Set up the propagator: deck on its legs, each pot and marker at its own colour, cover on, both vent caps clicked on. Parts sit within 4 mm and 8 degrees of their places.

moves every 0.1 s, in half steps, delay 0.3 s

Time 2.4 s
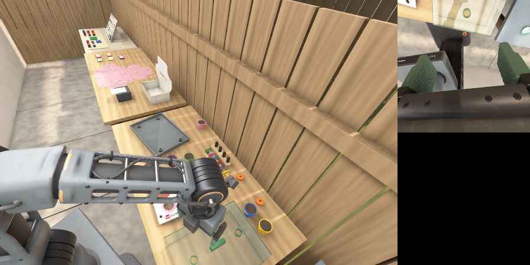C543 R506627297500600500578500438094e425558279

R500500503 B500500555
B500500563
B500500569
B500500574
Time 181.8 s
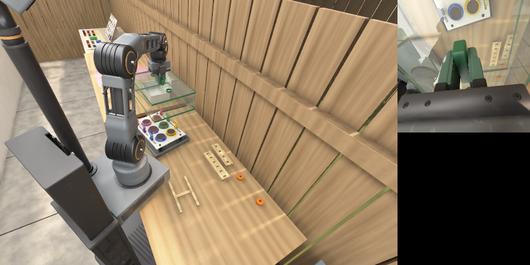C543 R452623473500600500581500558016e440561392

R486608515
R493608508499498502500
R496604502
R500576500
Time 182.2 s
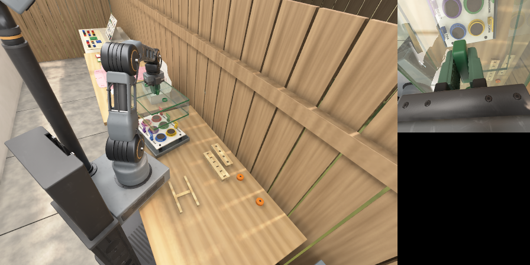C543 R445645480500600501576499564016e439564402

R501534498
hold
hold
hold
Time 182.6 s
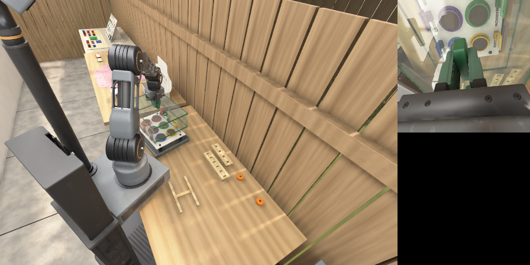C543 R444665481499600500576500565016e440568410

R498514499
R498532499
R500524500
R500504500
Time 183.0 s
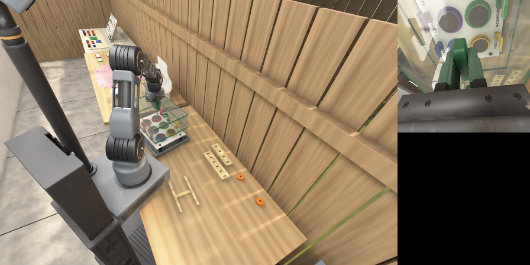C543 R444665481499600501576500565016e440569411

hold
hold
R500512500
R501530498
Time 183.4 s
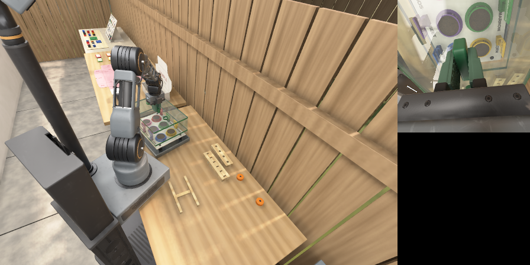C543 R444670481499600500576500565016e440570413

R501540498
R501538498
R501532498
R501524498
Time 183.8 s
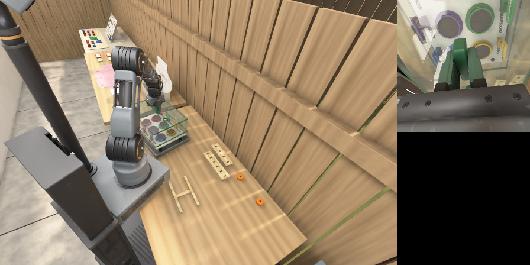C543 R444675481499600501576500565016e440572416

R500520500
R500518500
R500508500
hold
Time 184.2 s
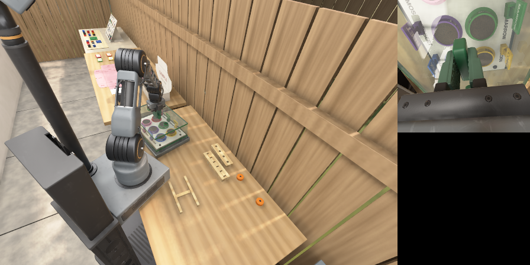C543 R445683481499600501576500565016e440575420

R501498498
hold
R499502497500500500538
hold
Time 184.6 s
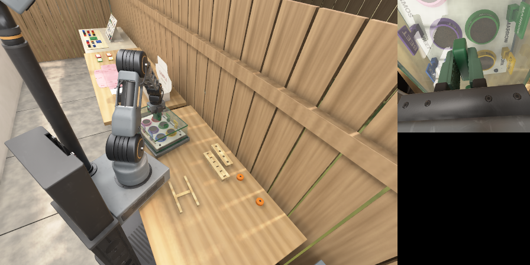C543 R444685481500600500576500565016e440576421

hold
hold
R500500500
hold
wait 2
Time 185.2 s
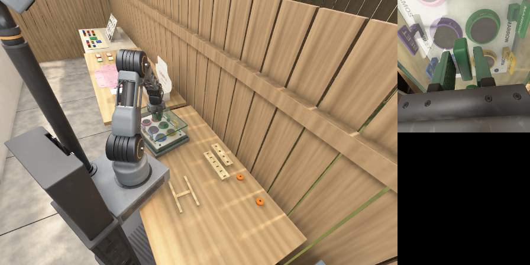C543 R444685481500600500576500565039e440576421

R500496500
R501474498
R505452496500502500500
R525446482500510500500
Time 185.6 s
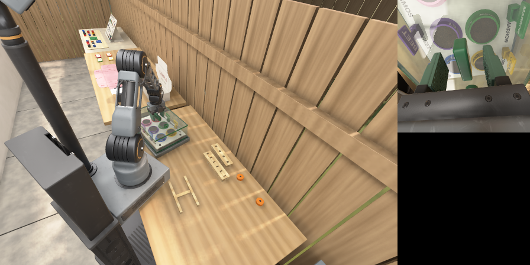C543 R444685481500600500576500565054e440576421

R550456467500518500500
R577478450500528500500
R595500436498536499500
R602516431498540499500
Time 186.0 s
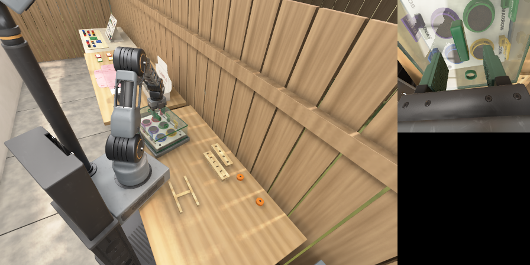C543 R450675477500600501581500559054e442570413

R604524432500540500500
R602530431500540500500
R602534431498540499500
R602536431499540497500
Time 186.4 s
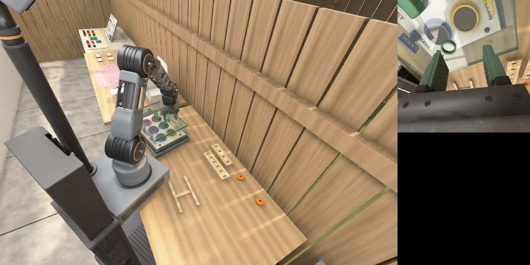C543 R472677463499600501594500534054e451568407

R602536431501538498500
R602536431500538500500
R602536431498540499500
R604536432499540497500
